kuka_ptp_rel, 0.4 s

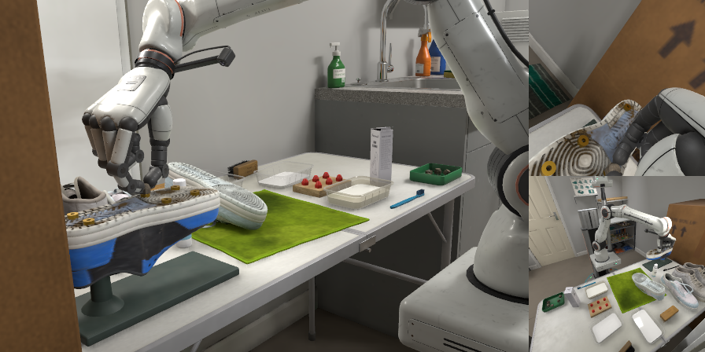R joints -29 23 82 16 85 -117, 506 409 858, 0 3 -100, -32 95 3, 2, tips 25 49 155, 26 82 157, 9 64 89, -14 61 80, -31 59 73. Torso joints 282. Base. Camera -164 844 1072, 66 -71 -24, -73 -68 -3

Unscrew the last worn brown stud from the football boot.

PTP_REL {A1 -1.86, A2 13.16, A3 -20.11, A4 -18.54, A5 30.99, A6 -31.75}
GRIP(0.0)
